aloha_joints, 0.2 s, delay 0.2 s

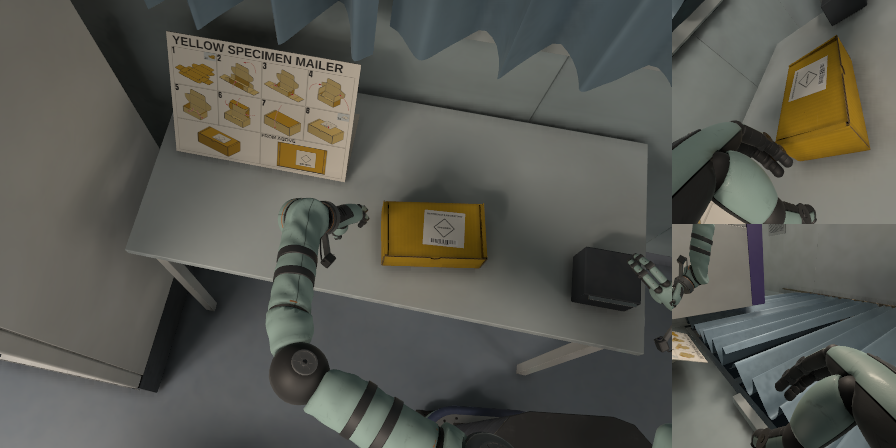R joints 69 72 -100 124 -69 -66 148, 462 -109 992, 79 54 -30, 0 48 88, 40, tips 12 13 104, 18 65 105, 3 66 105. L joints 66 87 -74 74 153 -62 -50, 525 449 928, 0 0 -100, -63 78 0, 39, tips 12 -13 105, 18 -65 105, 3 -65 106. Torso joints 241. Base. Camera 110 453 2070, 35 2 -94, 6 -100 0
[1.150, 1.510, -1.293, 1.294, 2.669, -1.078, -0.864, 0.49, 0.012, -0.013, 0.105, 0.018, -0.065, 0.105, 0.003, -0.065, 0.106, 1.197, 1.250, -1.743, 2.158, -1.208, -1.160, 2.577, 0.50, 0.012, 0.013, 0.104, 0.018, 0.065, 0.105, 0.003, 0.066, 0.105, 0.241, 0.000, 0.000, 0.000]

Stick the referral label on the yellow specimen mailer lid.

done
